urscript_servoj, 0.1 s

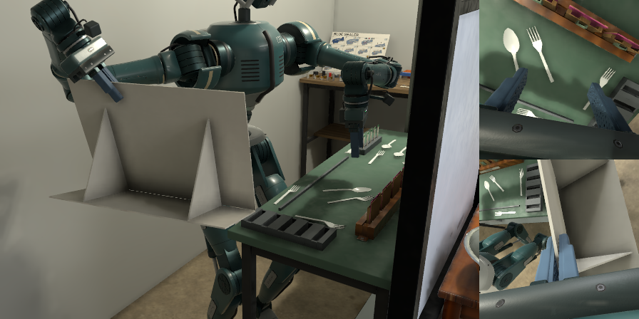R joints 118 107 -76 87 -64 115 -30, 259 -556 392, 36 46 -81, 48 -84 -26, 3. L joints 77 21 -77 98 74 -101 104, 454 50 181, 8 5 -100, 50 -87 0, 79. Torso joints 407. Base. Camera 1234 -1020 623, -72 60 -34, 64 77 -1
servoj([2.0550, 1.8716, -1.3207, 1.5142, -1.1153, 2.0089, -0.5161]) # right
rq_move(248) # right
servoj([1.3517, 0.3615, -1.3470, 1.7073, 1.2938, -1.7671, 1.8112]) # left
rq_move(72) # left
set_torso([0.407])
set_base([0.000, 0.000, 0.0000])

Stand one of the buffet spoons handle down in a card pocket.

servoj([2.0566, 1.8748, -1.3204, 1.5108, -1.1120, 2.0071, -0.5195]) # right
rq_move(255) # right
servoj([1.3520, 0.3592, -1.3476, 1.7068, 1.2936, -1.7684, 1.8127]) # left
set_base([0.000, 0.000, 0.0386])
